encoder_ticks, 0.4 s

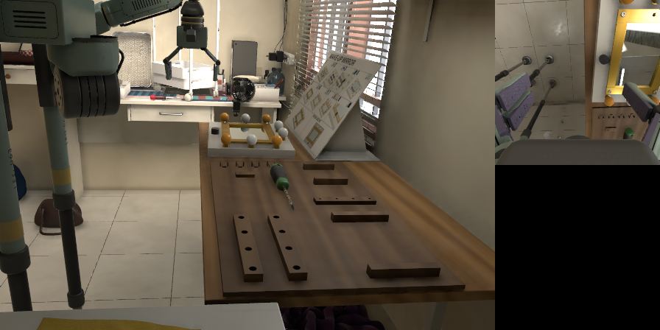R joints -119 102 63 111 68 109 91, 418 359 186, 0 0 -100, 100 0 0, 120. Torso joints 591. Base. Camera 492 -881 366, 7 94 -33, 100 -6 5
690,3212,2770,3316,2821,3290,3083,120,591,0,0,2048

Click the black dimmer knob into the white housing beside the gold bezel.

done
